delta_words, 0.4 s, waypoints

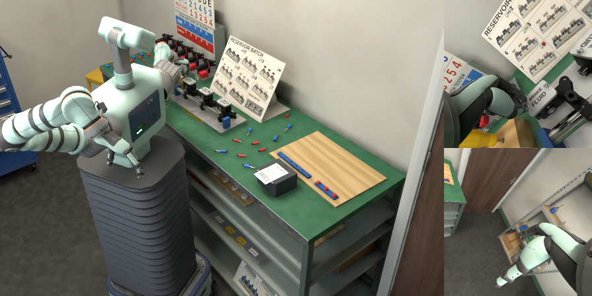R -287 779 956, 0 100 0, 88 0 -47, 81, tips 13 -10 103, 18 89 104, 3 90 105. L -236 1158 2152, 4 99 9, -77 9 -63, 3, tips 13 -31 104, 20 -46 106, 5 -46 105. Base. Camera 1284, -3 60 80, 100 4 0

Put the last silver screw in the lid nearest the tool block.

R tipaway 0 L down 5 close 2t500499500i499501499m500500500 B500500500
